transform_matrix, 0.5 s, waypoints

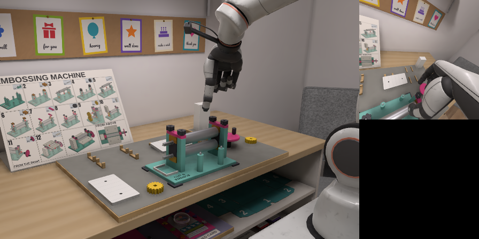R 545 -49 204, 12 13 -98, 70 -71 0, 46, tips 22 19 177, 22 110 178, 9 62 106, -14 57 94, -30 56 84. Base. Camera -160 634 415, 75 -61 -27, -63 -78 2
matrix: 0.703 0.701 0.124 0.545 0.689 -0.713 0.126 -0.049 0.176 -0.003 -0.984 0.204; gripper: 0.046; thumb: 0.022 0.019 0.177; index: 0.022 0.110 0.178; middle: 0.009 0.062 0.106; ring: -0.014 0.057 0.094; little: -0.030 0.056 0.084
base: 0.000 0.000 0.000

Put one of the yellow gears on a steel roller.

matrix: 0.548 0.825 0.140 0.546 0.804 -0.565 0.187 -0.095 0.233 0.010 -0.972 0.209; gripper: 0.031; thumb: 0.022 0.029 0.177; index: 0.022 0.103 0.178; middle: 0.009 0.062 0.105; ring: -0.015 0.057 0.094; little: -0.030 0.056 0.085
base: 0.000 0.000 -0.001
